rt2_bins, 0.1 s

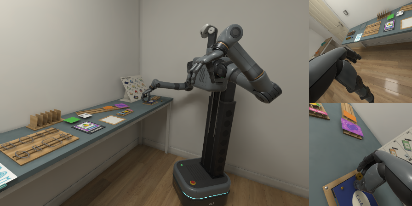R 445 -489 835, -1 1 -100, 98 -20 -1, 25, tips 17 26 123, 25 68 124, 6 67 124, -13 40 65. L 386 468 1175, 0 0 -100, -100 0 0, 96, tips 17 13 122, 29 -106 123, 6 -107 125, -18 -107 121. Base. Camera 764 1084 1257, -24 -93 -27, -97 25 3

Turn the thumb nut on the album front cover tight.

0 128 128 128 128 128 168 188 128 128 128 128 128 128 128 128 128 128 128 128 128 128 128 128 128 128 0 128 128 128 128 128 128 128 128 128 128 128 128 128 128 128
